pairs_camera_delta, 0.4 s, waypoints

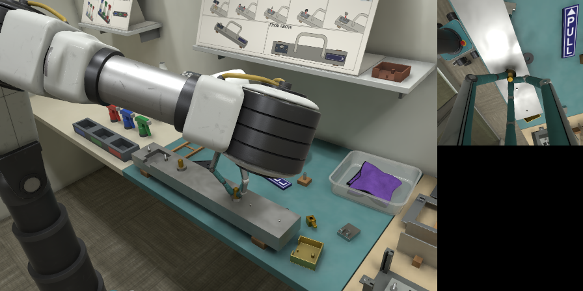R 47 122 913, 7 85 52, 99 -1 -13, 9, tips 0 -11 198, 0 11 196, -7 7 198. Base. Camera 672, -8 -85 -52

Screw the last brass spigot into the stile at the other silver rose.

position x=-1 y=-2 z=+1 rotation rx=+0.3 ry=+1.1 rz=+0.8 grip=+2 thumb thumb_x=+0 thumb_y=+18 thumb_z=-6 index index_x=-10 index_y=-17 index_z=-6 middle middle_x=+18 middle_y=-13 middle_z=-8
